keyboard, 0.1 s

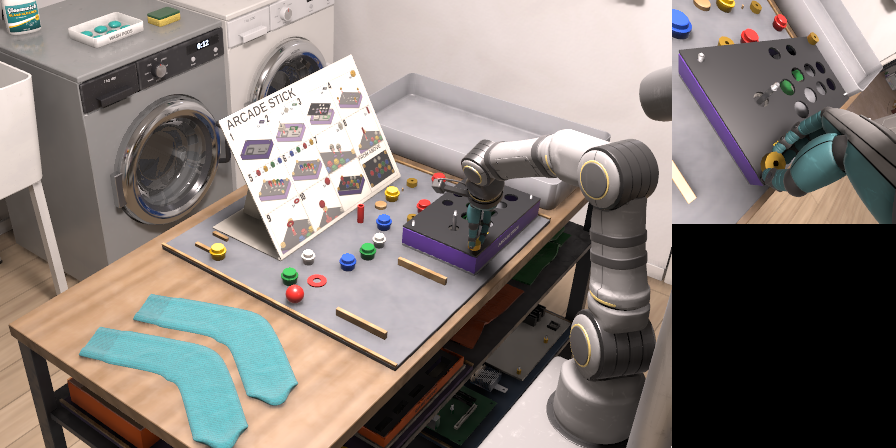R 275 941 1358, -10 98 -20, 39 22 89, 17, tips 13 25 104, 18 55 106, 3 55 105. Base. Camera 1023, 0 55 83, 100 -1 0

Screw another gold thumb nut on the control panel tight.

> d1 s1 e12 x15
